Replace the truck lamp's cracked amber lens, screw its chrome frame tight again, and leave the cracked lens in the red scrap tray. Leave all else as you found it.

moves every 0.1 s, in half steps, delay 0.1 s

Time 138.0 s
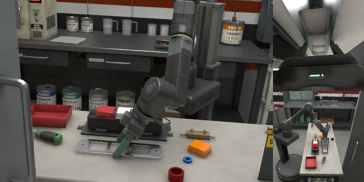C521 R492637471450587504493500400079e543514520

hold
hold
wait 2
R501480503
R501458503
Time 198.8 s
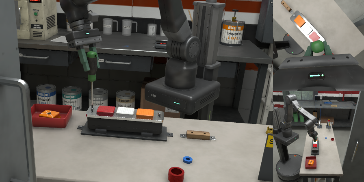C521 R468583505527591469425500434032e520488567

R498508499502608501500
R498508499502606501500
R498508499503600499500
R497506501503590499500
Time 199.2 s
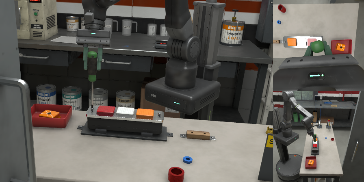C521 R467583504496591460400499508032e532481575

R497506501501584498500
R499508502500582500500
R499508502500580500500
R499508502501582498500
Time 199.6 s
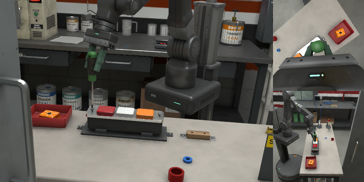C521 R467583505473591469425500566032e539479576

R497508501501584498500
R499506502501586498500
R501506504500596500500
R501506504500604500500
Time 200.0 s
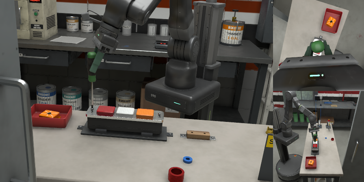C521 R467583505461592492479500598032e540481571

R501506504500608500500
R501506504498608499500
R503506505497602501500
R503506505499592502500
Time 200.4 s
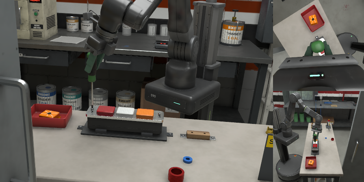C521 R467583505467592523556499583032e536486558

R503506503499574502500
R501504503499554502500
R501504503497530501500
hold
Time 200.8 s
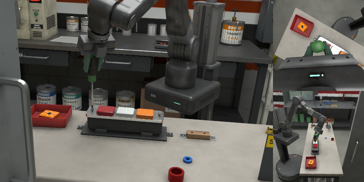C521 R467583505481591536588499547032e530492550

hold
hold
R501496503
R501490503500496500500
R499486502500478500500
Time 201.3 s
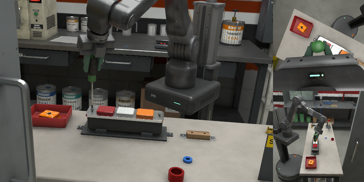C521 R467583506482592536589500545032e530492550

R499490502500454500500
R499494502498430499500
R500496500498414499500
R500496500500400500500
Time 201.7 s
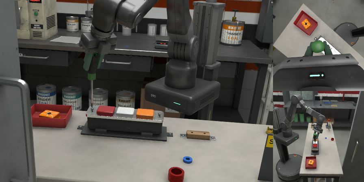C521 R467581505472592528570500571032e534488555

R501498498500392500500
R500500500500392500500
R500498500500394500500
R503498499500402500500
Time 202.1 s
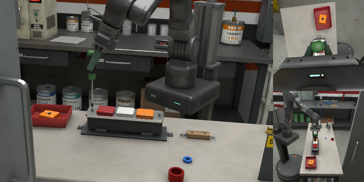C521 R466581505460592500499500600032e539482567

R503498499500412500500
R503498499500416500500
R502498501500416500500
R502498501500416500500
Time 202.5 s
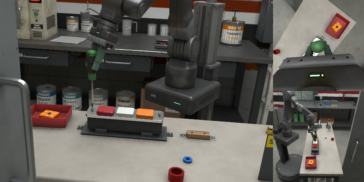C521 R467581504470592474435500576032e540479575

R504498501500416500500
R504498499500412500500
R504498501500408500500
R504498501500400500500
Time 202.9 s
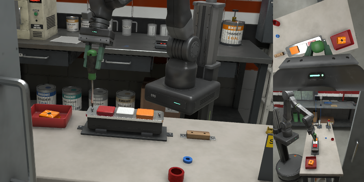C521 R467581504492592461402500522032e535480577

R506500502499392502500
R506500502499388502500
R503498503500388500500
R503498503500388500500
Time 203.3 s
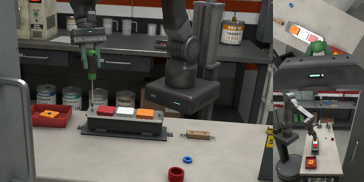C521 R468581504522592466416500446032e524485571

R504500506500388500500
R504500506500388500500
R503498505500390500500
R503498503500404500500
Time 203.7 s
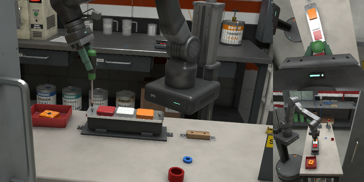C521 R468581505540592494486500401032e515493559

R503498503500424500500
R501500503498444499500
R501502503498462499500
R501504503500482500500
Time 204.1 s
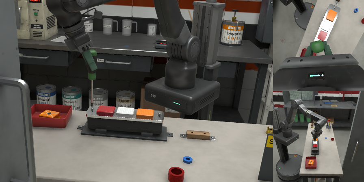C521 R468581505536592518544500410032e515498551

R501506503
R501508503
R501508503
R501506503
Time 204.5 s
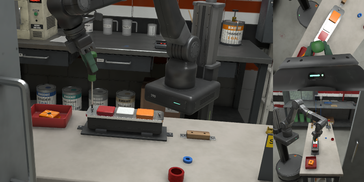C521 R468583505535592520551500414032e515498550

hold
hold
R502504501500522500500
R500506500500546500500
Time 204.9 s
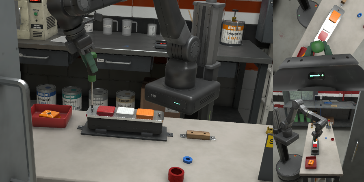C521 R468583505535591520549500413032e514499550

R500506500499568502500
R503506499501584503500
R503506499501598503500
R500506500501606503500
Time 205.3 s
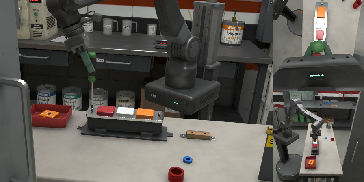C521 R468583505540591499497500400032e514496556

R500506500502610501500
R501506498502610501500
R501506498502610501500
R500506500502610501500
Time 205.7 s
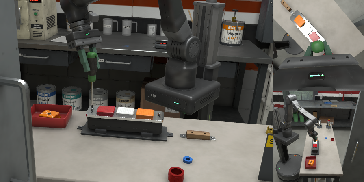C521 R468583505527591469425499434032e520488567

R498506499503610499500
R498506499503608499500
R498506499503600499500
R499506502503590499500
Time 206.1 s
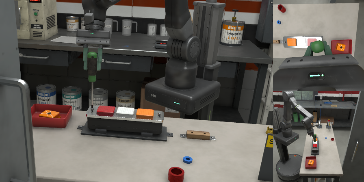C521 R467583504496591460400499508032e532481575

R499506502501584498500
R499506502501582498500
R499506502501582498500
R499506502501582498500
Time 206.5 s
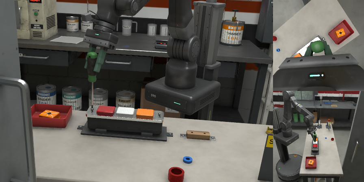C521 R467583504473591470425499566032e538479576

R499506504501584498500
R501506504501588498500
R501506504500596500500
R501506504498604499500
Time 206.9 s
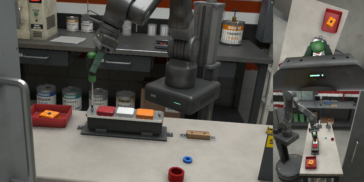C521 R467583505460592492479499598032e540481570

R501506504498608499500
R503506505498608499500
R503506505497602501500
R503506503499592502500
